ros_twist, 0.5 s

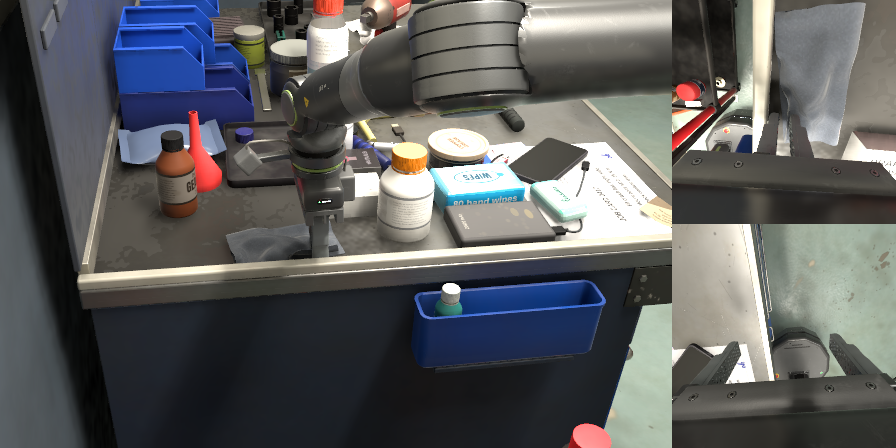R 596 65 992, 0 0 -100, 0 -100 0, 110. L 284 676 915, 0 -3 -100, 100 2 0, 13. Camera -534 794 1496, 82 -14 -55, -15 -99 3

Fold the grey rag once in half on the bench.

right_twist: {linear: {x: 0.000, y: 0.000, z: 0.000}, angular: {x: 0.00, y: 0.00, z: 0.00}}
right_gripper: {position: 0.110}
left_twist: {linear: {x: 0.020, y: 0.025, z: 0.069}, angular: {x: 0.01, y: 0.00, z: -0.07}}
left_gripper: {position: 0.029}
